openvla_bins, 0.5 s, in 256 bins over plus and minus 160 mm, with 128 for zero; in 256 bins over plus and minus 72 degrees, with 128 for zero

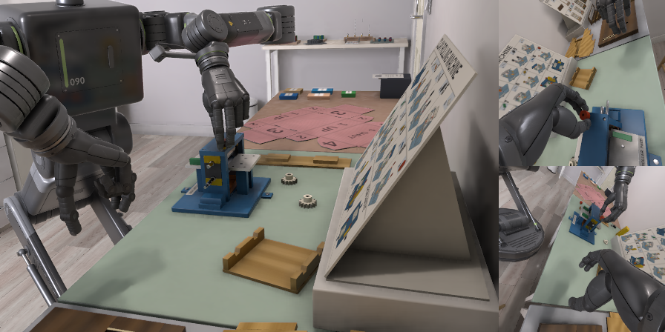R -212 66 662, 5 94 34, 52 -32 80, 65, tips 15 7 124, 24 87 125, 6 86 125, -10 40 66, -21 39 59. L -51 -49 907, 9 94 34, -33 -30 89, 13, tips 16 -31 124, 24 -59 125, 7 -58 125, -9 -40 59, -20 -38 54. Base. Camera 402, -5 -94 -34

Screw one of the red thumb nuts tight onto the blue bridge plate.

128 128 128 128 128 128 172 128 128 128 128 128 128 128 128 128 128 128 128 128 128 128 128 128 128 128 128 128 58 128 143 131 129 118 130 128 118 130 128 128 128 128 128 128 128 128 128
